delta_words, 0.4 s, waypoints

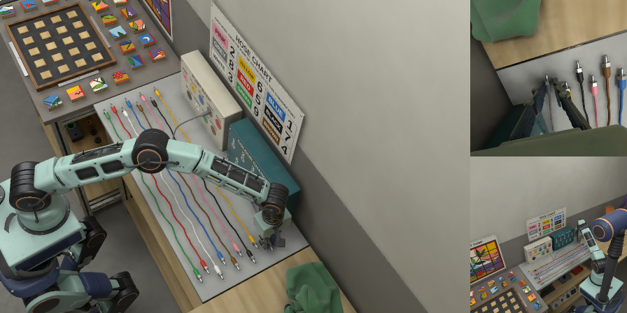R 200 1521 708, 6 100 2, -87 6 -49, 23. Base. Camera 1543, 5 83 56, 100 -6 0

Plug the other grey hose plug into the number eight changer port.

R left 6 up 1 away 4 tipnear 10 cw 1 tipright 6 open 1 B500500500
